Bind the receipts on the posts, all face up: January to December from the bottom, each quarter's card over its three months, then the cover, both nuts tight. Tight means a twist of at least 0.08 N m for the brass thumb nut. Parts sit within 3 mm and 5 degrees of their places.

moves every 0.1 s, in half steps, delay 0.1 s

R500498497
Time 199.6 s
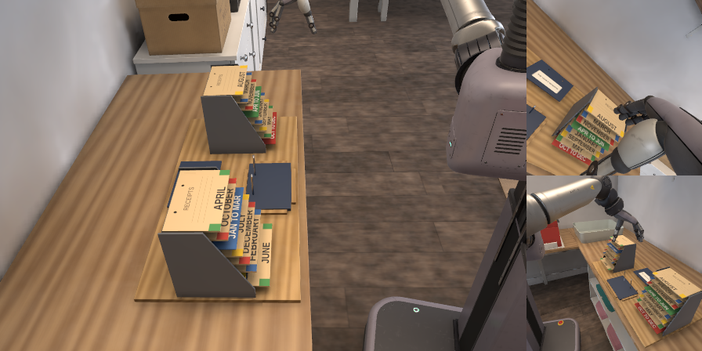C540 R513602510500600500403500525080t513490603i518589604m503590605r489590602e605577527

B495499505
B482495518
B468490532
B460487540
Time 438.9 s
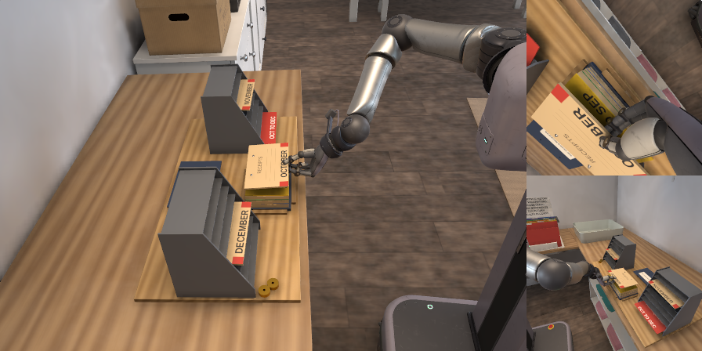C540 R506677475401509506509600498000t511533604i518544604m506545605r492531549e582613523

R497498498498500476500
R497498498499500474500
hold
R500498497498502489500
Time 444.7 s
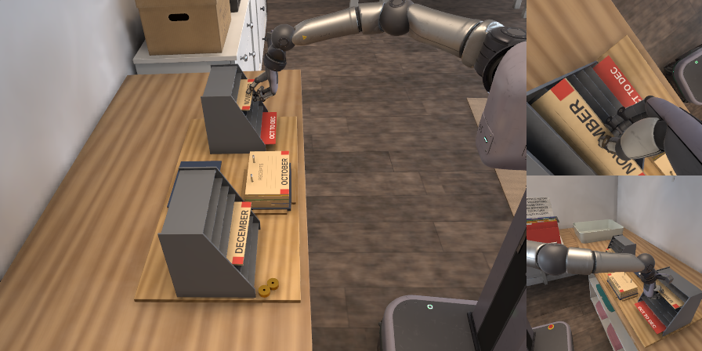C540 R482660539413550503550587498000t512533604i520546605m505546605r492534554e579602521

Rt503520491m499490495
Ri498488495r500500498
R508498499500500503500r500500498
R520498497500500507500
R537500497501500516500r500500498
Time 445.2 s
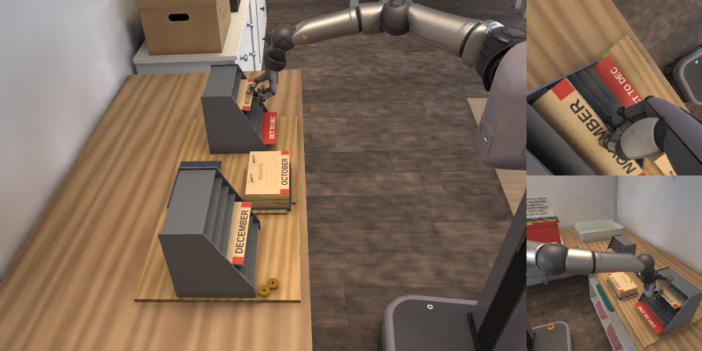C540 R482660539413550503550587499000t513534604i521546605m504546605r492534551e579602522

R557500497501500523500
R580500496502500531500
R603498493502500538500t502520491r500501499
R624500488501500540500
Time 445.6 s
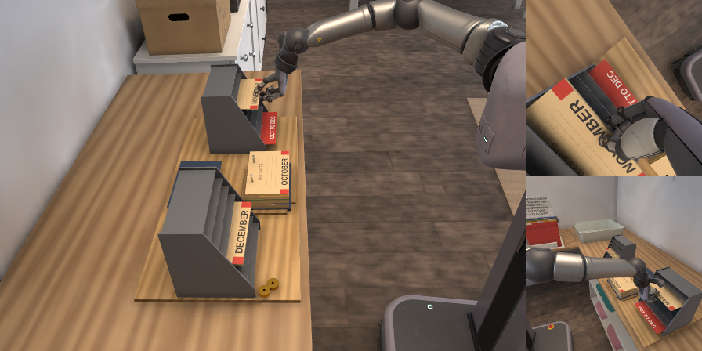C540 R489660539409540504540592499000t513534604i522545605m504546605r492534549e590601529

R638500483500498537500
R633504463499498532500r500501499
R617512437501498523500
R588520406501498516500
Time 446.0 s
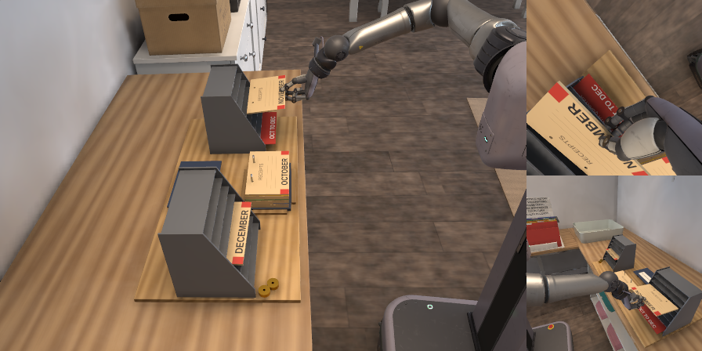C540 R509660538402521504521598499000t512533604i521544605m504545605r492535548e617605537

R558528382500498510500
R534534367500500507500
R521540362
R513540359499500504500e436498500
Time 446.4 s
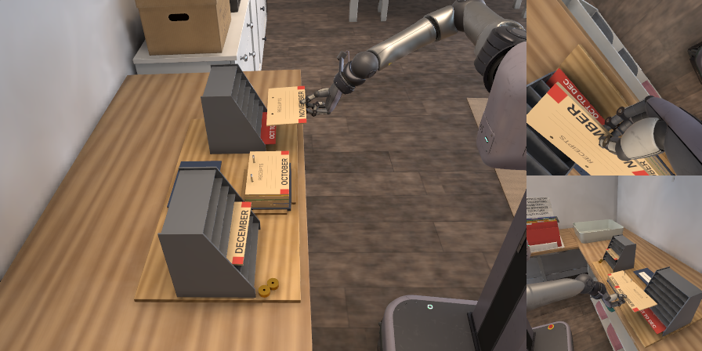C540 R521664522401514504514599500000t512533604i521544605m504545604r492535547e627608537

R509540358499500504500e412502496
R505538356499500504500e395508491
R502536356499500504500e381518481
R501530362499500504500e380520475
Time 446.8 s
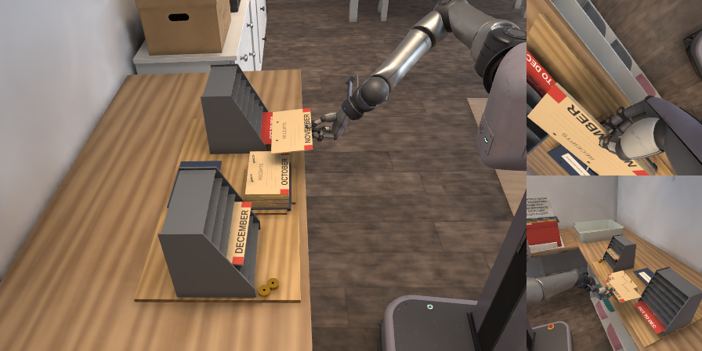C540 R523670500401512504512599500000t512533604i521544605m504545604r492535547e615608536

R498524376t504522490i496491496r500501499
R495516398
R496510420
R497506446
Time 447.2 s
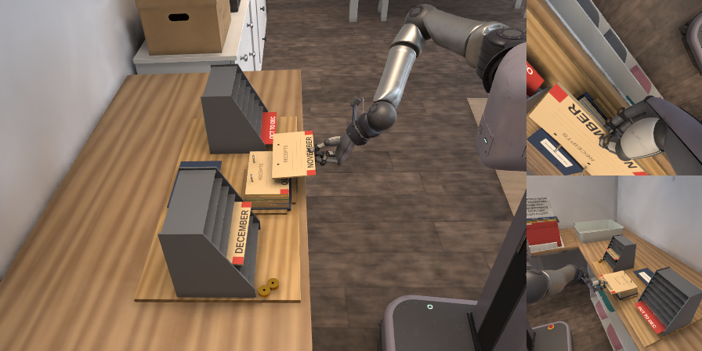C540 R523675480401510504510599500000t512534604i520544605m504545604r492536547e596611531

R499502467
hold
hold
hold
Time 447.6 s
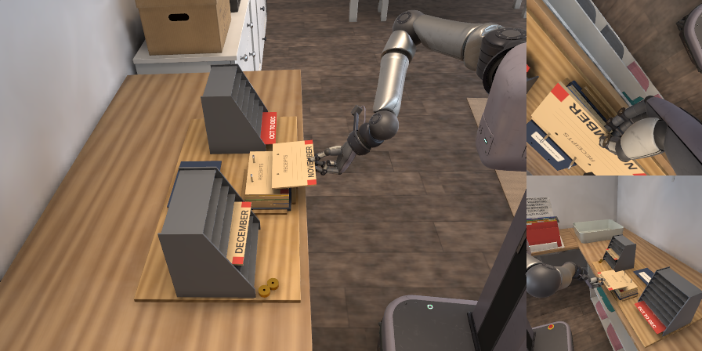C540 R523676473401510504510599499000t512534604i519545605m504545604r492536546e589613528

hold
hold
hold
R500500500
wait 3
Rt503521490r500498501
hold
Rr500498501
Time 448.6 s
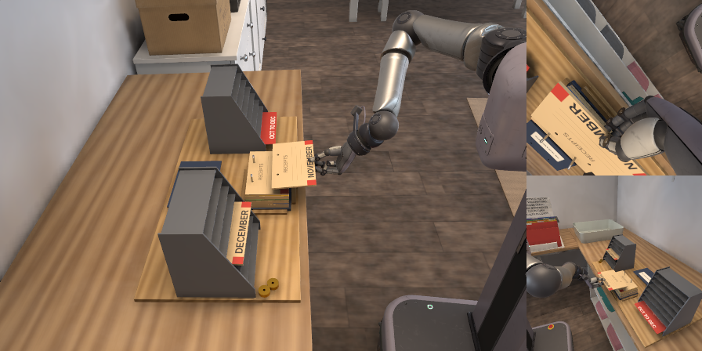C540 R523676473401510504510599499000t512534604i519545605m504545604r492536547e589613528

Rr500498501
Rr500498501
Rr500498501
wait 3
R474488501496502502500
R452478502493502503500
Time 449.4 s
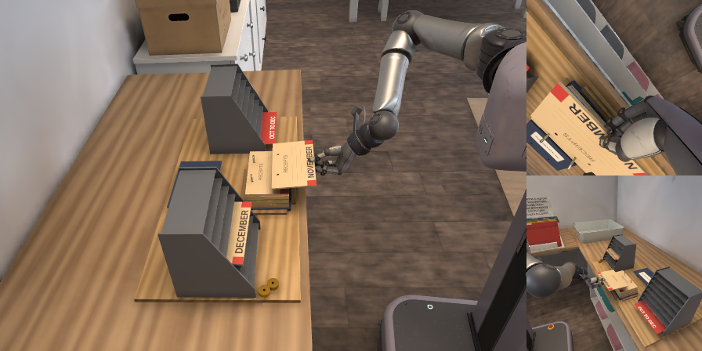C540 R523676473401510504510599499000t512534604i519545605m504545604r492532549e589613528

R430480504493502503500
R429490503496502502500
R434498502
R446504500
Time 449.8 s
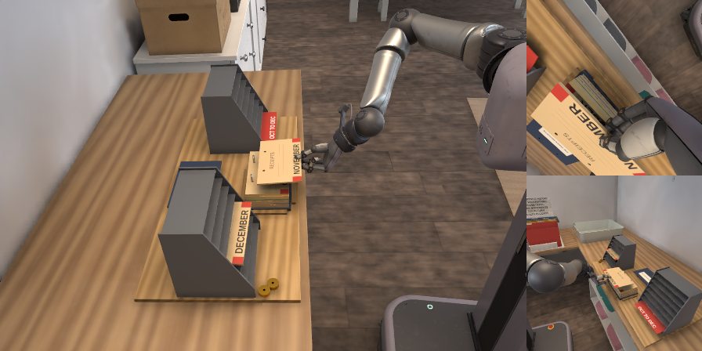C540 R513673474401509505509600496000t512534604i519545605m504545604r492532549e587611527

R463506500
R476508500
R488508499
R494508498
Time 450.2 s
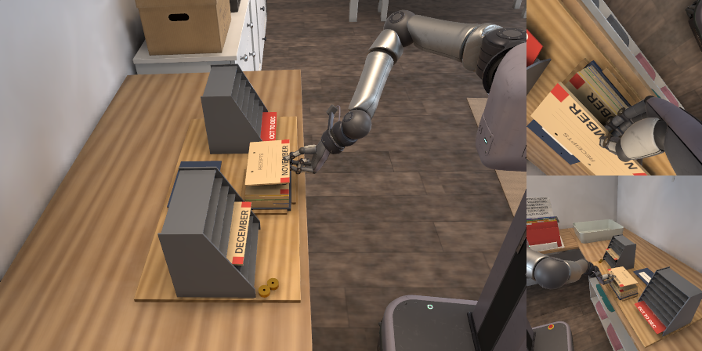C540 R507674474401509505509600496000t512534604i519545605m504545604r492532549e583611524

R498506499501500496500
R498506499500500493500
hold
hold
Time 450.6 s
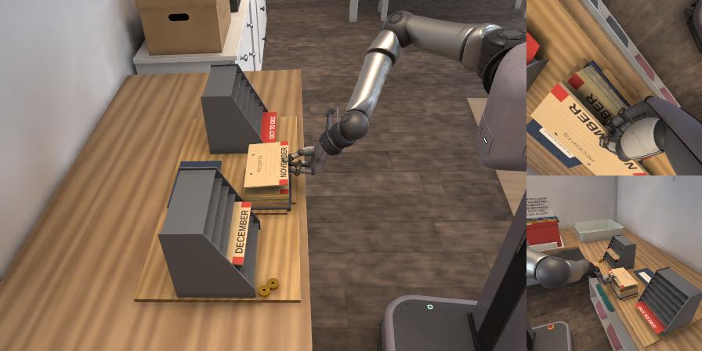C540 R506676474401511505511599496000t512534604i519545605m504545604r492532549e582611524

hold
R502498497
hold
hold
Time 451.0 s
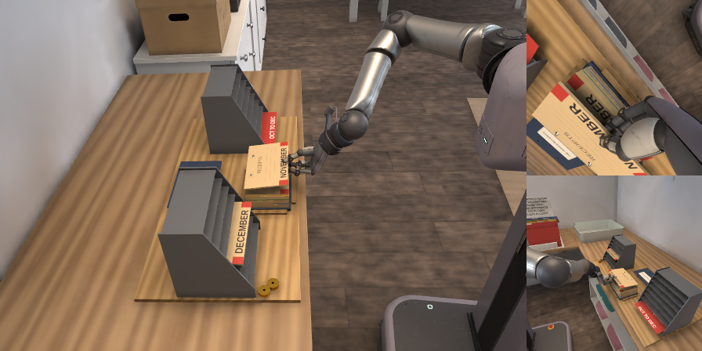C540 R506676474401512505512599496000t512534604i519545605m504545605r492532549e582611523

R498500499500500490500
R498502499498500482500
R497502498498500482500
hold
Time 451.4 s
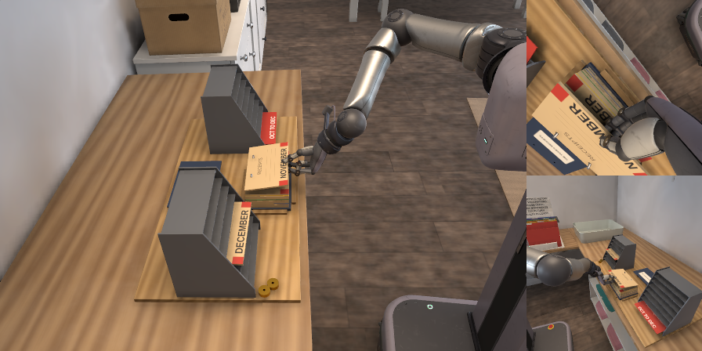C540 R506676474402518505518598496000t512534604i519545605m504545605r492532549e581610523

hold
hold
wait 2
R506498499t501511496i499495498m500495498
R514496498t500501500i500499500m500499500
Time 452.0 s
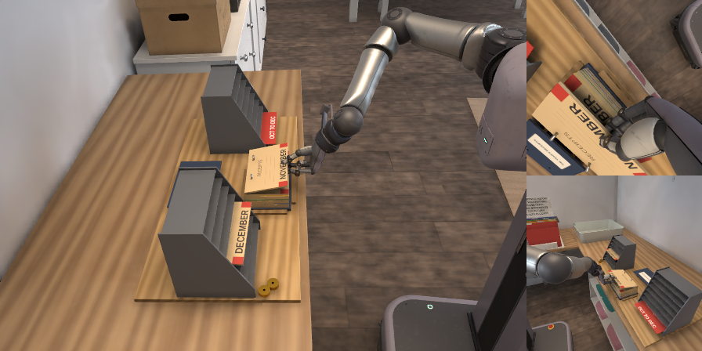C540 R506677474402521505521598495000t512534604i519545605m504545605r492532549e580608523

R530494497502500501500t500498500i500501500m500501500
R546492491503500502500t500498500i500503500m500503500
R552492479508498513500t500498499i500503499m500504499
R546494464514498522500i500503500
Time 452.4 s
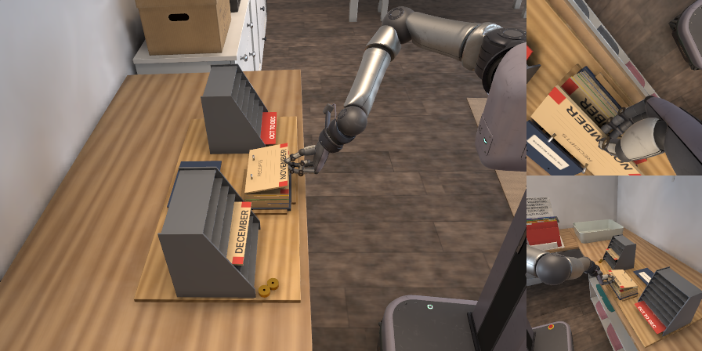C540 R509676474402521505521598496003t511531604i519547605m504547605r492532549e582609524

R528498444518496533500t501498500r500501503
R510498421520496537500t501498501i500502501r500501504
R493498394520496534500t501498501m501500501r500501504
R479496372517496527500i501501500m501500501r500501504
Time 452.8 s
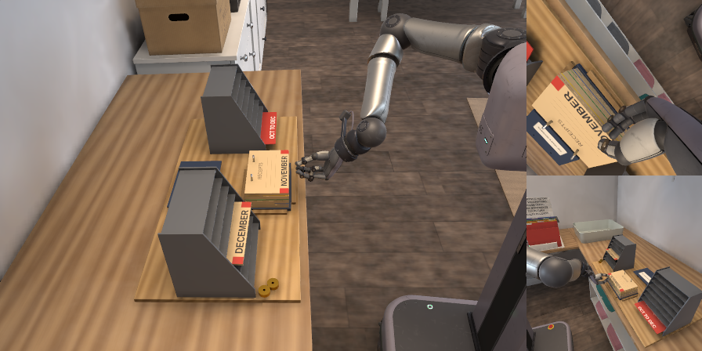C540 R514675467400506505507600505008t512529604i519550605m504550604r492532551e579613521

R470494357513498517500
R463494353510500507500e419540373
R460492353505500494500e434532376
R456492355502502484500e444520376
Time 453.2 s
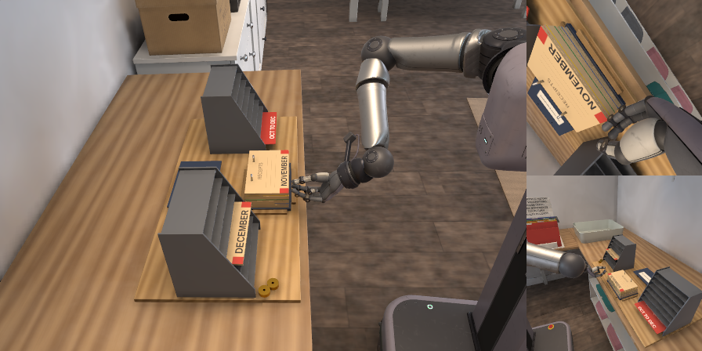C540 R510674447400494503494599513010t512528605i520551605m505550605r492533555e565620504

R455490367494502471500
R454490383488504462500
R456488404483504456500
R455488423482504453500
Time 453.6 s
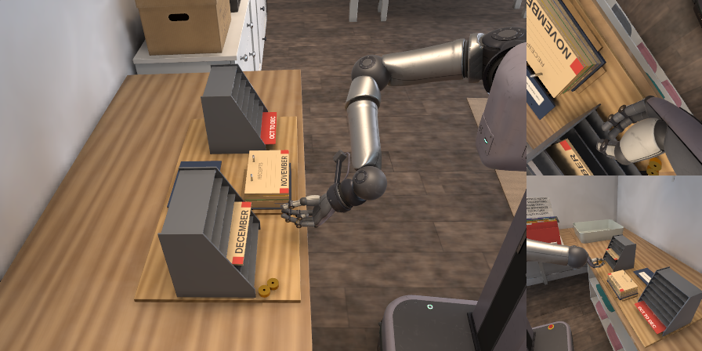C540 R503674425400506505507599512010t512528605i520551605m505550605r492533555e557623485

R452488441485502452500
R450488454487502453500
R453488466488500459500
R458488477489500465500
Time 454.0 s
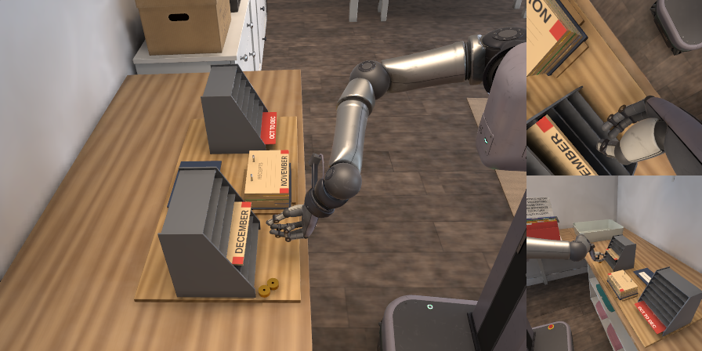C540 R496673415405532506532595504010t512528605i520551605m505550605r492533555e555621475

R467490484490500473500
R475492490494500481500
R485494494
hold
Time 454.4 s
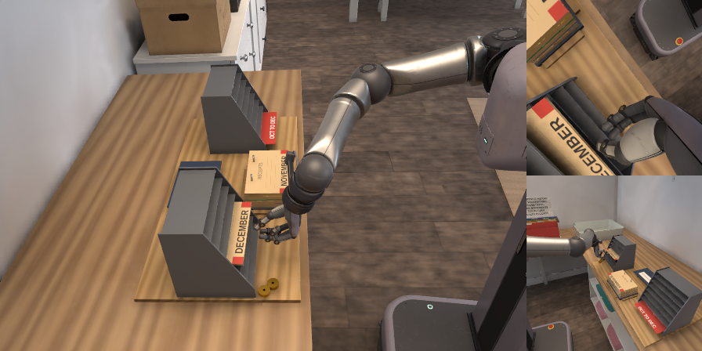C540 R490672411412548504548588499010t512528605i520551605m505550605r492533555e554620469

hold
hold
R502498501500500500500
hold
R492500501
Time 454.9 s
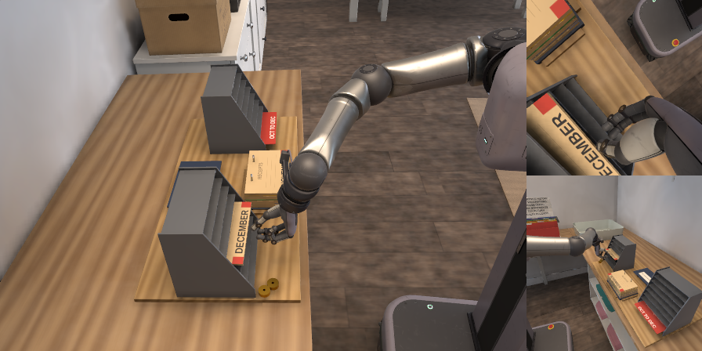C540 R489672411413550503550587498010t512528605i520551605m505550605r492533555e554619468

R473500500
R461500499
R461498499
R473498500
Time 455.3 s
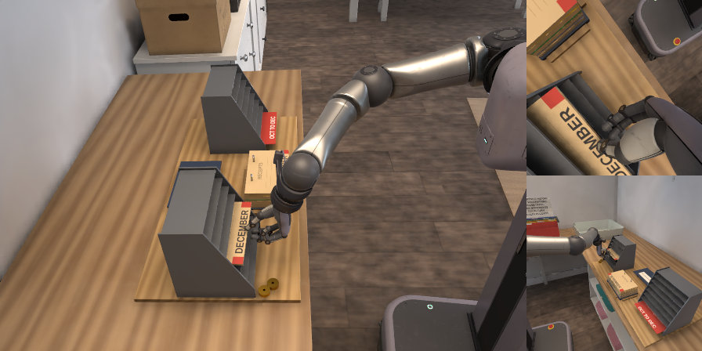C540 R485672411414550503550587498010t512528605i520551605m505550605r492533555e554619466

R484498501
hold
hold
hold
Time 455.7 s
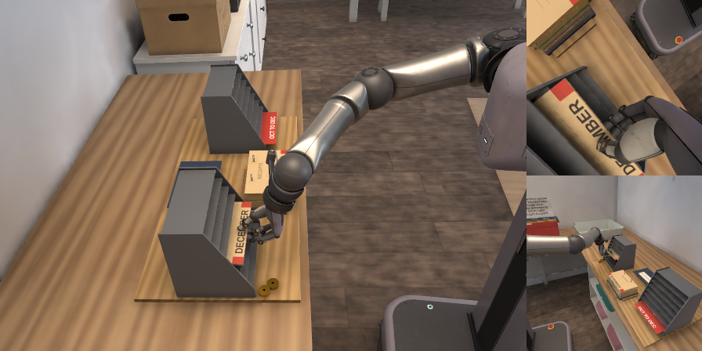C540 R482672411413550503550587498010t512528605i520551605m505550605r492533555e554619464

hold
Rt500506500i500495500m500495500
hold
Rt500506500i500494500m500494500
Rt500500499i500495500
Rt501510496i499496498m499496497
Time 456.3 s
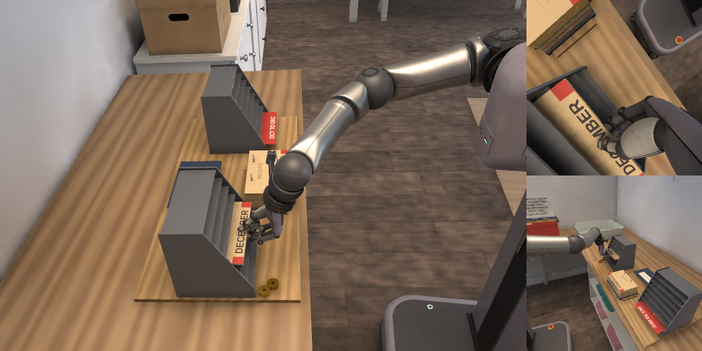C540 R482672411413550503550587498003t512531605i521547606m505547606r492533555e554619464

Rt502519492i497492496m499493495r500500498
Rt503526489i497491495m499491494
Rt503523490r500500497
Ri498490495m500490494
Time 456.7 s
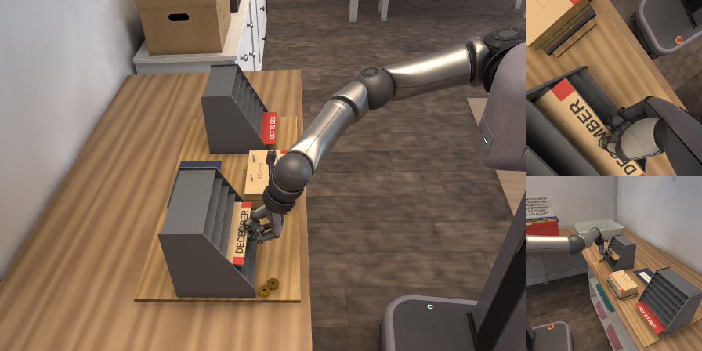C540 R482672411413550503550587498000t512533604i520546605m505546605r492534554e554619464

Rr500500498
R507498497500500503500r500500498
R518498498500500507500
R534500497501500513500r500500498
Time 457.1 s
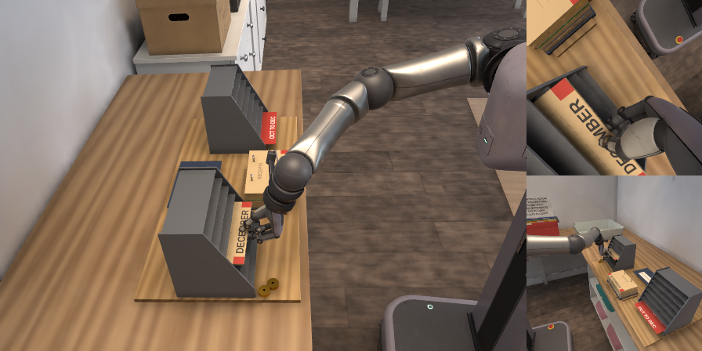C540 R482672411413550503550587498000t513534604i520546605m508546605r492534551e554619464

R554500497502500521500
R578500495502500528500
R603500493502500538500i497490496r500501498e508512557
R623500493501500540500
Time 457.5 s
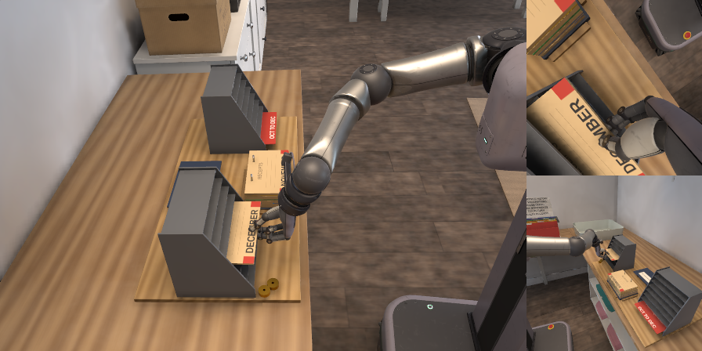C540 R489672411409541504541591499000t513534604i520546605m508545605r492534549e554619470

R638502493501500536500
R632500509501500530500
R612502539501500523500m497490495r500501499
R583504577500500517500
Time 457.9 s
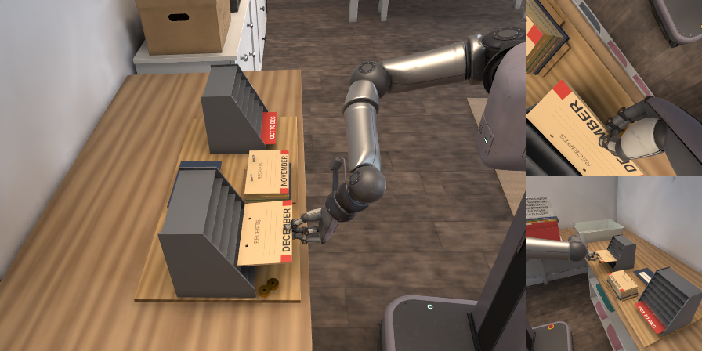C540 R506672411403523504523597500000t513533604i519545605m508545604r492534548e555622477

R550508608
R529508627500500507500
R521508636
R519508637
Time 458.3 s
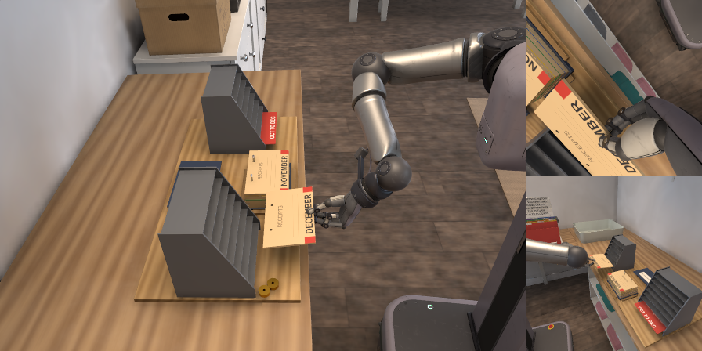C540 R519672425401514503514599500000t513533604i519545605m507544604r492535547e559622491

R521508638500502503500
R521508638500502503500
R521508638
R517506631500500503500
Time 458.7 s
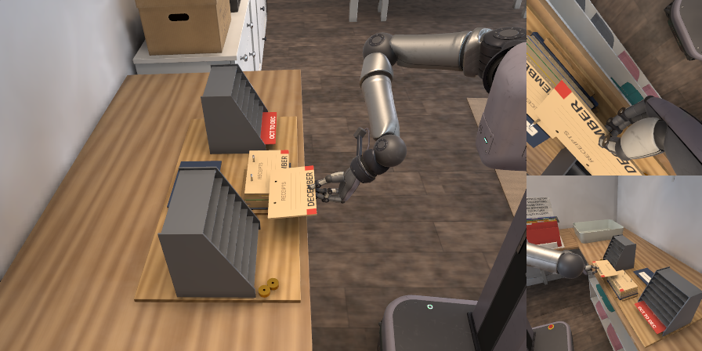C540 R521674447401512504512599499000t513533604i519545605m507544604r492535547e569618510

R513504615500500503500
R508502595
R505502572i499492497m498492497r500501500
R503500551
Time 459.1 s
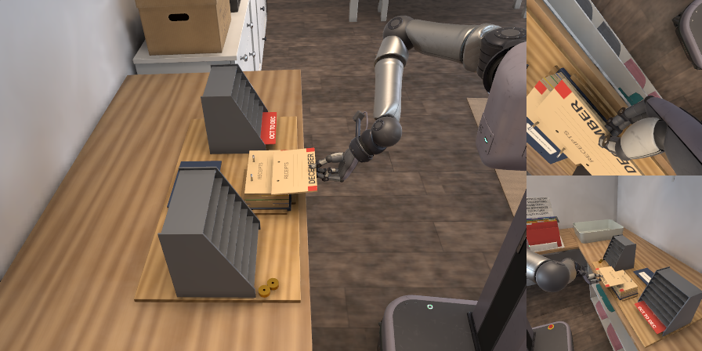C540 R523675467401511504511599499000t513533604i519545605m507544604r492535547e584614525

hold
hold
hold
hold
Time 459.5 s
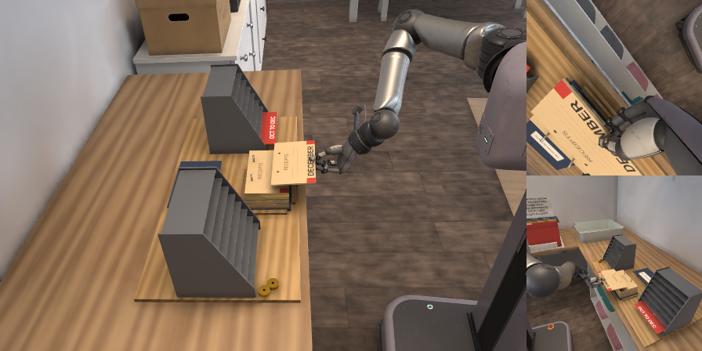C540 R523675474401511504511599499000t513533604i520545605m506544605r492536547e590612528

hold
Rr500498501
hold
Rr500498501
Rr500498501
Rr500498501
Rr500498501
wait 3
R476490500503498500500
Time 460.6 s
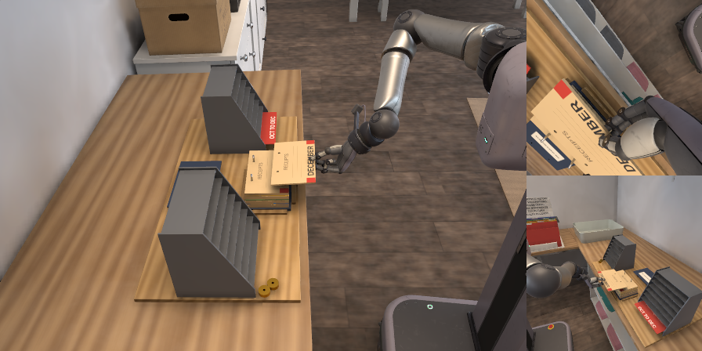C540 R523675474401511504511599500000t513533604i520545605m506544605r492532549e590612528

R450482501504496498500
R429482503
R424490502501496498500
R432498502
